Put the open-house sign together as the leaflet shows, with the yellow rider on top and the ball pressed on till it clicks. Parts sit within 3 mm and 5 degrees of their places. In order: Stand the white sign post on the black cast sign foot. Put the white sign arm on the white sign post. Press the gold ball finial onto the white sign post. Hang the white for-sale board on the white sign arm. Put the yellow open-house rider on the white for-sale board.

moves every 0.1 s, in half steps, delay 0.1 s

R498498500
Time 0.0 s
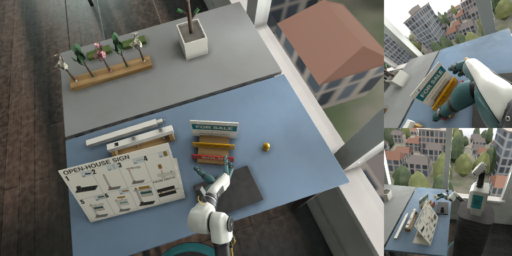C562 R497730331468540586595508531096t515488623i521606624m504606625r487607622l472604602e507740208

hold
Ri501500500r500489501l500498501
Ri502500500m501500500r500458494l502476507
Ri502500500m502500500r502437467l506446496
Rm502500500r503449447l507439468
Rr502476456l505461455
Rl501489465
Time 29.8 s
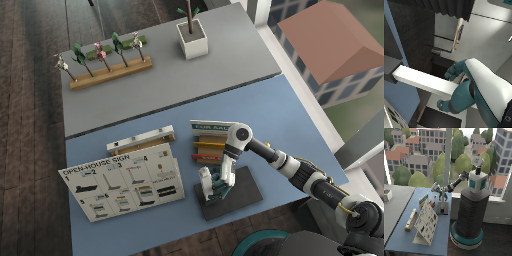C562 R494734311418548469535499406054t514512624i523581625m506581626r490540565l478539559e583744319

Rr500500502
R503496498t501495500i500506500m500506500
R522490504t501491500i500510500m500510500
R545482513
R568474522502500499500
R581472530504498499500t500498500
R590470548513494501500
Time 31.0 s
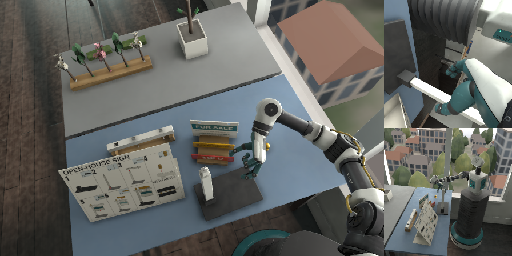C562 R526725334421554471548525416074t515502625i523591625m506591626r490540566l478539559e617714340

R568486623561466505500
R565488625564464505500
R559488624563462504500
R556490622560464503500
R545490607553468503500
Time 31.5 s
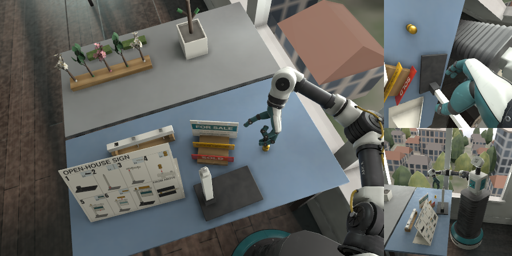C562 R543723366426563478566563459074t515502625i523591625m506591626r490540566l478539559e623695345

R536492589544474501500
R526492567533480499500
R518494548523486499500
R510496525514492500500
hold
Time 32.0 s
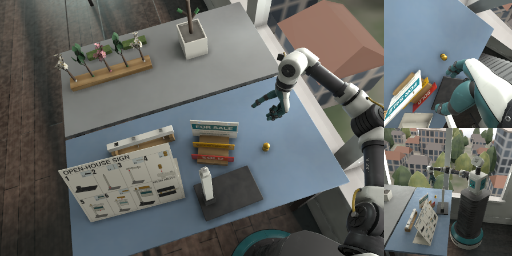C562 R549722382428567483569571486074t515502625i523591625m506591626r490540566l478539559e625690345

hold
hold
hold
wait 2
R498498497
hold
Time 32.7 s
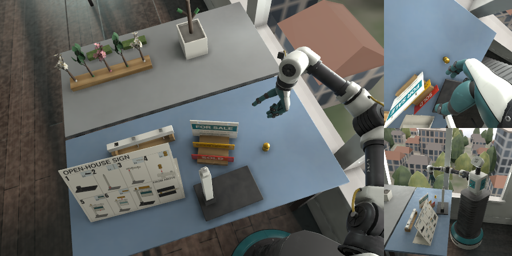C562 R549722383428567484569571488074t515502625i523591625m506591626r490540566l478539559e625689345

hold
hold
B500500501
B503499508
B507496521
B512494536
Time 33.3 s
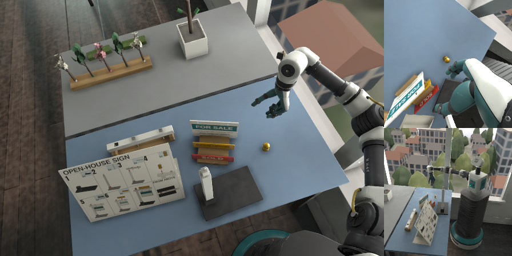C562 R547722382428567483569571489074t515502625i523591625m506591626r490540566l478539559e621690347

B517492550
B521491561
R495498498 B525489571
B526488574
B526488576
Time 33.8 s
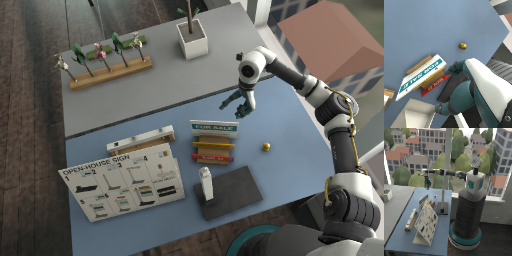C562 R508722381433567468570571503074t515502625i523591625m506591626r490540566l478539559e585690363

B526489575
B524490570
B522491562
B517492551
B512494536
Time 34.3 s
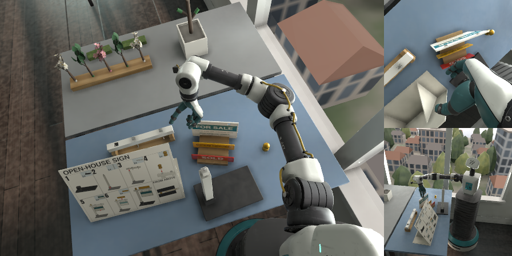C562 R460722367444568452567571522074t515502625i523591625m506591626r490540566l478539559e545690369

B507497521
hold
hold
hold
hold
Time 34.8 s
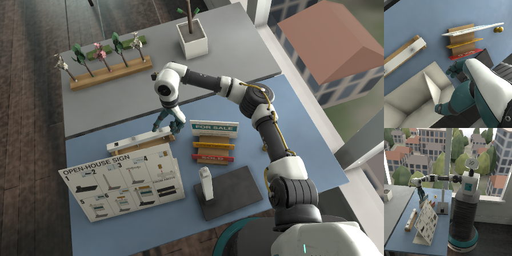C562 R454722364446568450566571524074t515502625i523591625m506591626r490540566l478539559e538689369

hold
hold
hold
hold
R494506504510492505500
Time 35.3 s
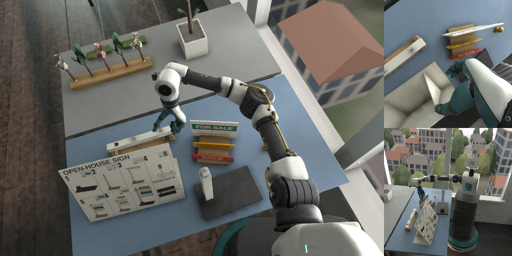C562 R454722364446567450566571524074t515502625i523591625m506591626r490540566l478539559e538690369

R485516511521484510500
R474530522533474518500
R466538529542468523500
R460544533548460526500
R457546535552458526500
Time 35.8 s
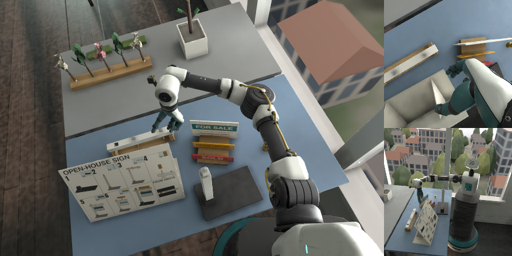C562 R449729369446571456550570551074t515502625i523591625m506591626r490540566l478539559e540689370

R453548536554456526500
R451548536554456526500
R452550534556456528500
R454552531556456528500
R460554525554456526500
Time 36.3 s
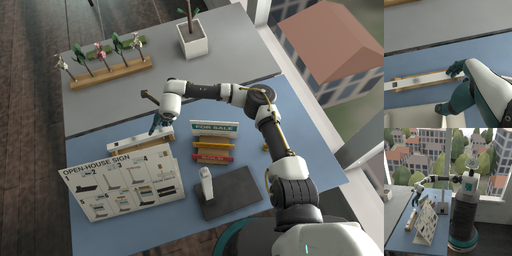C562 R437742379443576468511545589074t515502625i523591625m506591626r490540566l478539559e542692370

R463558519550460524500
R471554510546466523500
R476548504540472519500
R484534497531478516500
R490524495521484510500
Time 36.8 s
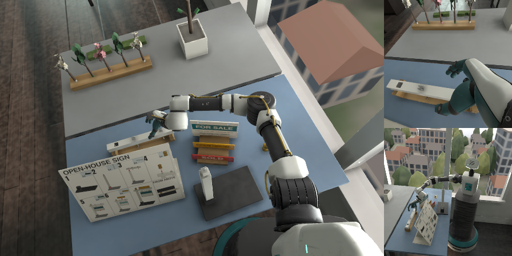C562 R429755383438576479477508597074t515502625i523591625m506591626r490540566l478539559e543703367

R496510494513492507500
R498502496
hold
hold
hold
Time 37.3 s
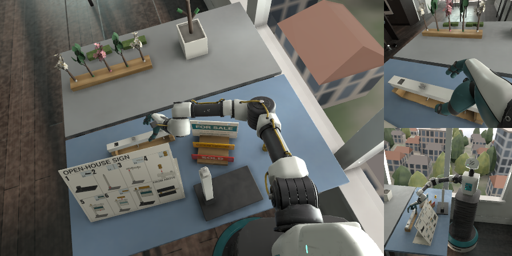C562 R428757382436574481472500596074t515502625i523591625m506591626r490540566l478539559e544705367

R500496498500500494500
R498494498501500490500
R498494498501500490500
hold
hold
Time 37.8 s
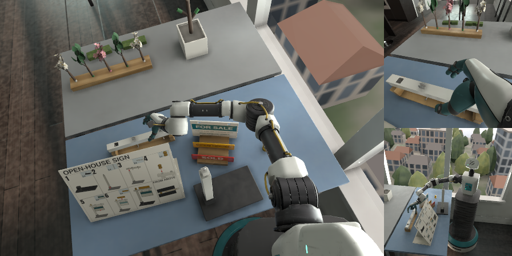C562 R427757382440578482472501596074t515502625i523591625m506591626r490540566l478539559e542707366

hold
R494498494498502506500
R487498491499502512500
R489498491499500510500
hold
hold
